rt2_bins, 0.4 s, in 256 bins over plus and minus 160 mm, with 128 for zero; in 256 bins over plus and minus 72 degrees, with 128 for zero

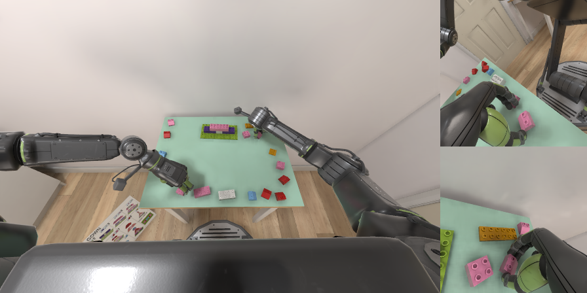R 577 -204 768, -2 -2 -100, 81 -59 0, 29, tips 15 23 125, 23 68 126, 6 67 126, -10 40 66, -22 39 59. L 288 152 803, -1 0 -100, 34 94 -1, 46, tips 15 -17 124, 24 -77 126, 7 -77 125, -10 -40 66, -21 -39 60. Base. Head -1 55. Camera 95 0 1347, 57 -1 -82, -2 -100 0

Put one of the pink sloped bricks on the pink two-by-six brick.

0 128 128 128 128 128 128 223 129 142 123 127 122 126 128 123 125 128 128 126 128 129 126 128 128 128 128 128 128 134 128 128 128 128 128 128 128 128 128 128 128 128 128 128 128 128 128 128 128 128
